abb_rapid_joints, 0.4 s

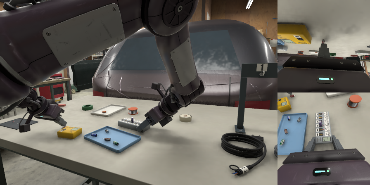R joints -51 135 7 82 23 51 -89, 585 -283 19, 19 72 -67, 97 -26 0, 55. L joints 131 7 -127 124 -59 -24 21, 495 44 27, 70 0 -71, 0 100 0, 0. Torso joints 599. Camera -19 -510 275, 91 37 -19, 37 -93 -3
T_ROB_R: MoveAbsJ [-51.5,135.3,7.2,82.2,22.5,51.1,-88.7], vmax, fine, tool0;
T_ROB_R: g_MoveTo 54.7;
T_ROB_L: MoveAbsJ [130.6,7.2,-127.5,123.6,-59.1,-23.6,21.2], vmax, fine, tool0;
T_ROB_L: g_MoveTo 0.0;
Set_torso [598.7];

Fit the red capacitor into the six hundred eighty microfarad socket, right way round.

T_ROB_R: MoveAbsJ [-51.8,135.3,7.5,82.0,22.5,51.2,-88.5], vmax, fine, tool0;
T_ROB_R: g_MoveTo 44.6;
T_ROB_L: MoveAbsJ [129.9,5.4,-127.3,122.4,-59.4,-23.5,22.1], vmax, fine, tool0;
